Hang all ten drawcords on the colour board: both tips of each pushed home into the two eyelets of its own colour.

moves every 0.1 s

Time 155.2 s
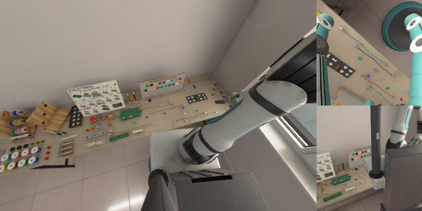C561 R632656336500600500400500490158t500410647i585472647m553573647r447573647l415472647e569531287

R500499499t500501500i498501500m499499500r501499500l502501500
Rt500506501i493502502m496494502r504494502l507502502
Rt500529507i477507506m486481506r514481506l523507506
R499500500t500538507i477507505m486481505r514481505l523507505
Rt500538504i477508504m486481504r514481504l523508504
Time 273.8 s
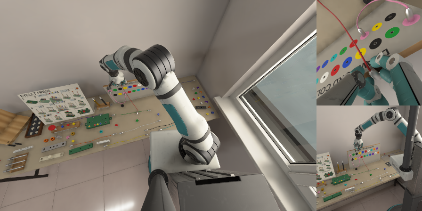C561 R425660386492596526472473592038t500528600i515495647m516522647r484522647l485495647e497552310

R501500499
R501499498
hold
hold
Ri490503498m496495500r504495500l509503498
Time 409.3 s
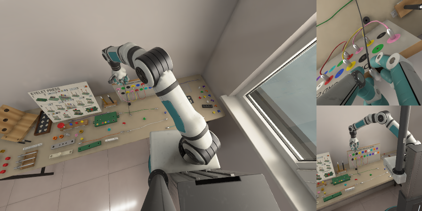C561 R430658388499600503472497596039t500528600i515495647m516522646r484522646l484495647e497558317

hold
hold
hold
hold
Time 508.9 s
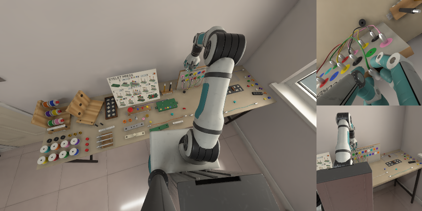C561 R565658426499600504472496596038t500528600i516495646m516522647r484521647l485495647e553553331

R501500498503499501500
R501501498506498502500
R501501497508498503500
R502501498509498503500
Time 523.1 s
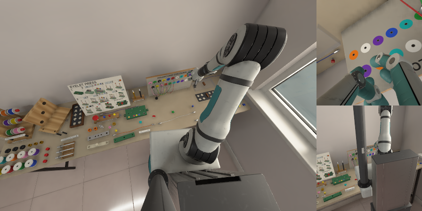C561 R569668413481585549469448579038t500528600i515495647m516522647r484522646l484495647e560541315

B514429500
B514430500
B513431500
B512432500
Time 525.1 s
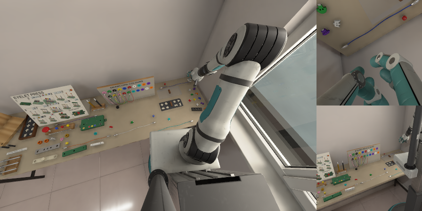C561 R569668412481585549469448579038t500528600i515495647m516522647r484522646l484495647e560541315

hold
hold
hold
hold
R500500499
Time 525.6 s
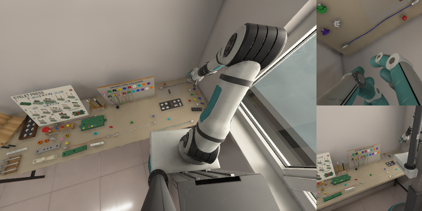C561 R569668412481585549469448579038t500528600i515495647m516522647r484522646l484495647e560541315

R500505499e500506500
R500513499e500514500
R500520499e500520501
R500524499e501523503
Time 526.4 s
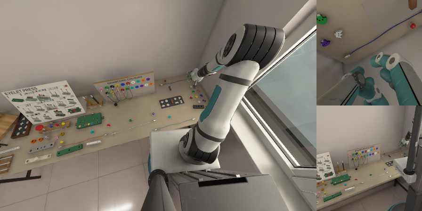C561 R569670413481585549469448579038t500528600i515495647m516522647r484522646l484495647e560541316

R500515499e499518498
Re499512496
hold
hold
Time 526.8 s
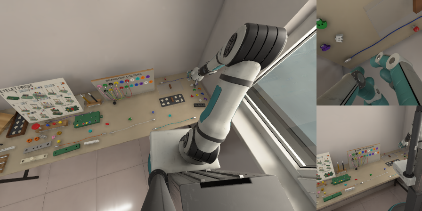C561 R569668413481585549469448579038t500528600i515495647m516522647r484522646l484495647e559540315

R500500499
hold
hold
R494498496499495500500
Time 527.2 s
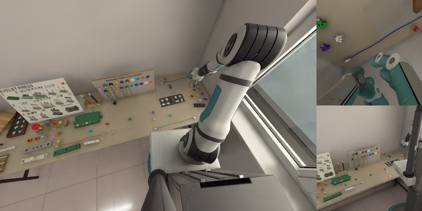C561 R569668413481585549469448579038t500528600i515495647m516522647r484522646l484495647e560541315

R486496493497489499500
R476493490495483498500
R469493488493478497500
R465494489492475496500
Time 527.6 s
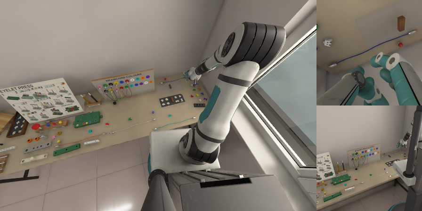C561 R559666408473589537448454573038t500528600i515495647m516522647r484522646l484495647e557539314

R464496492492474495500
R462499497492473494500
R461502501492473493500
R461506506493473492500
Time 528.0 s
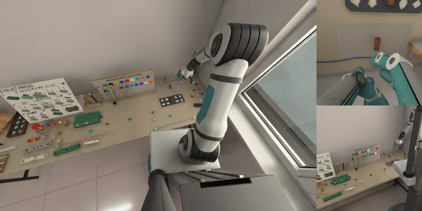C561 R542666406472595514419469550038t500528600i515495647m516522647r484522646l484495647e550542319

R462510510495473492500
R462513514496474491500
R462516518497475490500
R463519521498475490500
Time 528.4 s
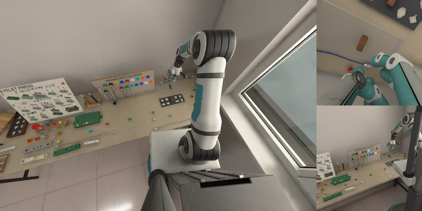C561 R526672412484599498402484515038t500528600i515495647m516522647r484522646l484495647e541551330

R464521523499476490500
R468520523500479491500
R472518520501482492500
R478514516502485493500
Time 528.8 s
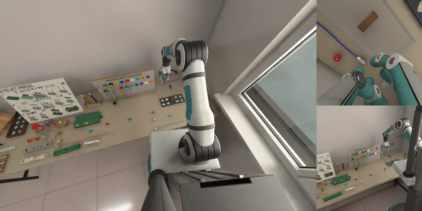C561 R512681421500600494402499483038t500528600i515495647m516522647r484522646l484495647e530565339

R484510512502489495500
R491505507501494498500
hold
hold
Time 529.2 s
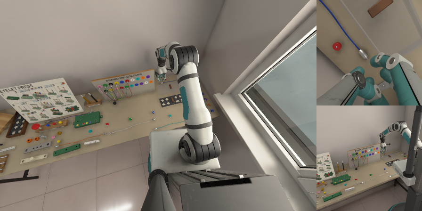C561 R507684425505600496404503472038t500528600i515495647m516522647r484522646l484495647e526570342

hold
R505508504501499501500
R508518510501499502500
R510524511500499502500
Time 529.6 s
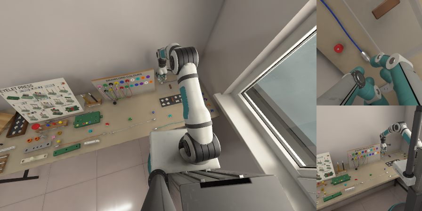C561 R508688427504600496404502471038t500528600i515495647m516522647r484522646l484495647e526574344

R509525510501499502500
R507525506501499502500
R504523503
R502518501
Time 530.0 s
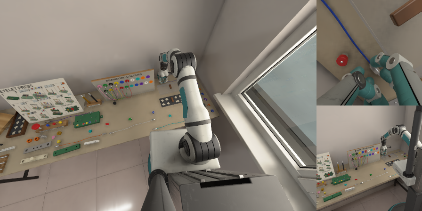C561 R511700431501600496405500470038t500528600i515495647m516522647r484522646l484495647e528582348

R501512499
R502505498
hold
R501499499i502500501
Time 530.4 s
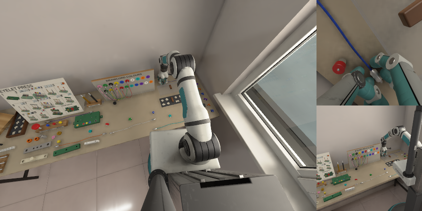C561 R511703430501600497405500470038t500528600i515495646m516522647r484522646l484495647e528584349

hold
Ri501500500
hold
Ri499500500m494491500r506492501
hold
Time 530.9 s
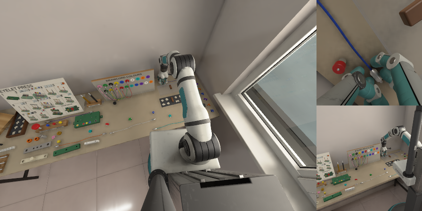C561 R511703431501600497405500470036t500528600i516495647m515521647r485520647l484495647e528584349

Rr505493500
Rm495494498r505493498
Rm492494497r508493496
Rm490494496r510493495
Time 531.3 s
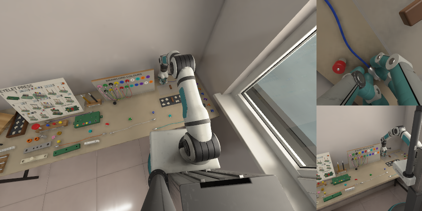C561 R511703431501600497405500470025t500528600i515495647m512512647r488512647l484495647e528584349

Rm489496495r512495495
Rm487498494r513497494
Rm486501494r514500494
hold
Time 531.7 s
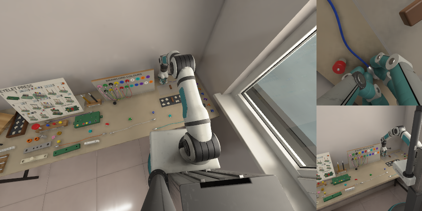C561 R511703431501600497405500470023t500528600i515495647m511510646r489510646l484495647e528584349

hold
hold
hold
R501488500
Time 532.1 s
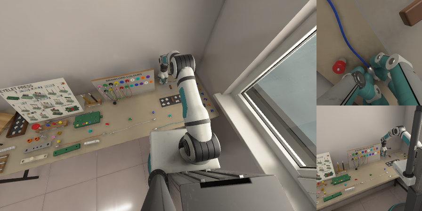C561 R511703430501600497405500470024t500528600i515495647m511512646r489512646l484495647e528584349

R501476500
R502462501500502501500
R505453501500505501500
R511447501500509502500
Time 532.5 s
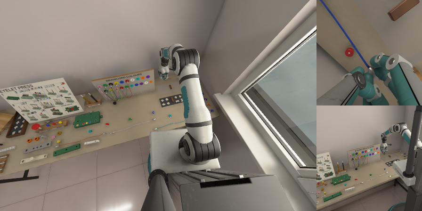C561 R512685431500600497403499475024t500528600i515495647m511512646r489512646l484495647e529576345

R516446502500514504500
R519446502500517505500
R520448501500518505500
R520448501500518505500
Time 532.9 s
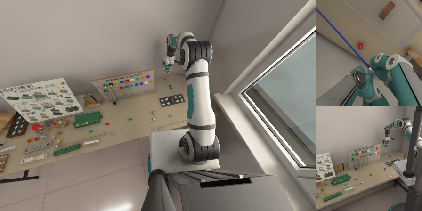C561 R520662433492600499400492501024t500528600i515495647m511512646r489512646l484495647e535564340

R520448501500518505500
R520448502501518505500
R520448501502518505500
R519447500502518505500
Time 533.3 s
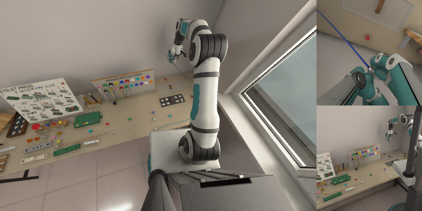C561 R528640434485599504405484528024t500528600i515495647m511512646r489512646l484495647e541555333

R515447497502518504500
R508447491502518504500
R498448483502518503500
R487453473501517502500
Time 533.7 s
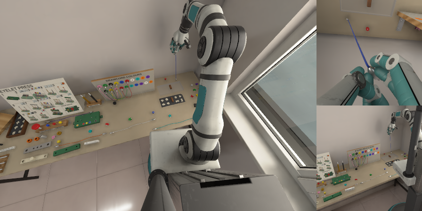C561 R529617429482598512417478552024t500528600i515495647m511512646r489512646l484495647e543544322

R477460466500515501500
R470467462500512500500
R467471461499511500500
R465474460499511500500
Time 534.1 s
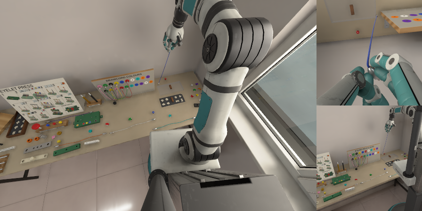C561 R516603413484598515429478567024t500528600i515495647m511512646r489512646l484495647e540533305

R463477460500511501500
R461481460500512501500
R459485461501512502500
R457492463502512503500
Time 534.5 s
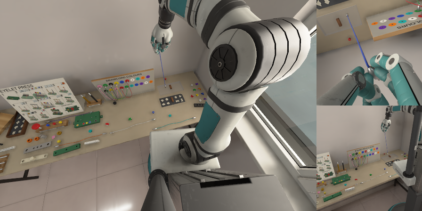C561 R498596396486597520443476578024t500528600i515495647m511512646r489512646l484495647e538527289

R455497464502513503500
R453503465503514503500
R453508466504514504500
R454512466504513503500
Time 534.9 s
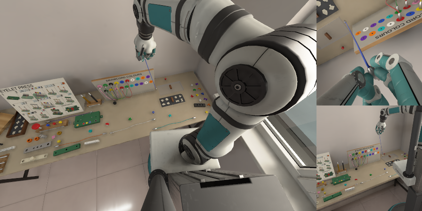C561 R477598381486595528461469587024t500528600i515495647m510512646r489512646l484495647e538525278

R456515466503514502500
R461519463502515502500
R467523461500514501500
R478524462497513499500
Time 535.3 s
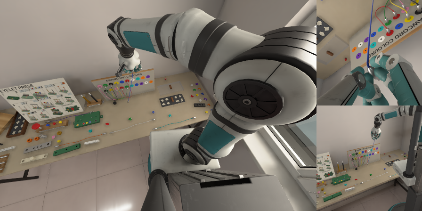C561 R461608365492594532480467592024t500528600i515495647m510512646r489512646l484495647e537525275

R488524467494511499500
R495522477494508499500
R497520487494505499500
R497519498494501499500
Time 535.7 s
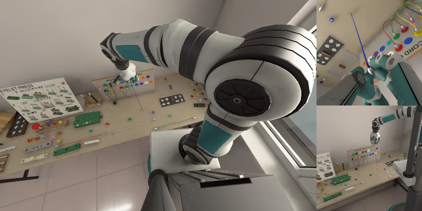C561 R458618356498597524490476596024t500528600i515495647m510512646r489512646l484495647e534526277

R498519507494499500500
R499516513495497500500
R500513516496496500500
R500511518497496500500
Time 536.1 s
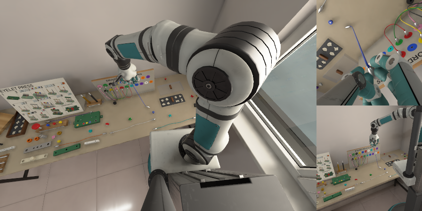C561 R457625362498598517485483597024t500528600i515495647m510512646r489512646l484495647e528528283

R500510520497496500500
R500510524497495500500
R500510528498495499500
R501510531498495499500
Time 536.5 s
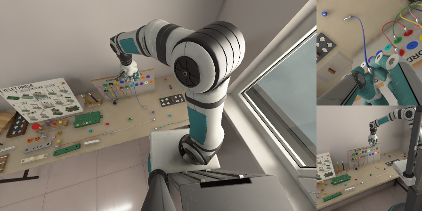C561 R456630373498599513478487597024t500528600i515495647m510512646r489512646l484495647e522531292

R501508533498495500500
R501505529499496500500
R501503520499497500500
R501501509500498500500
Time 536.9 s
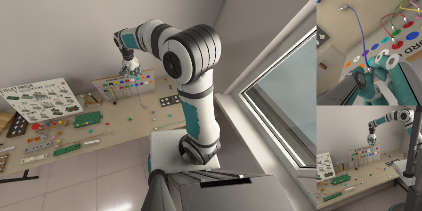C561 R456633384497600509472490596024t500528600i515495647m510512646r489512646l484495647e518536302

hold
R501498499
hold
hold
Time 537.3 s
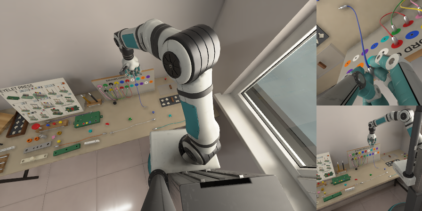C561 R456632385497599510472490595024t500528600i515495647m510512646r489512646l484495647e517537302

hold
hold
hold
hold
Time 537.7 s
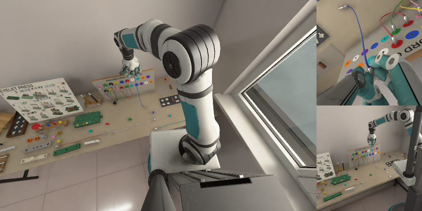C561 R456632385497599510472489595024t500528600i515495647m510512646r489512646l484495647e517537302

R499501508498500500500
R496503518496500499500
R495507522495500499500
R496509518496500499500
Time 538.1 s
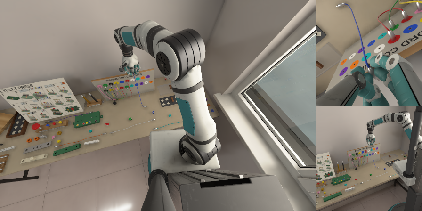C561 R454635392499600504472496596024t500528600i515495647m510512646r489512646l484495647e514542309

R499510510
R501508503
R502504499
hold
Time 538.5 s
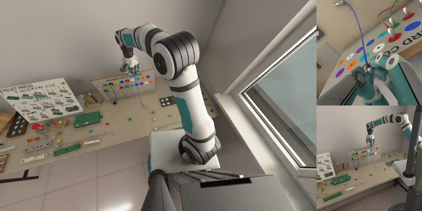C561 R454638394499600504472496596024t500528600i515495647m510512646r489512646l484495647e512545313

hold
hold
hold
hold
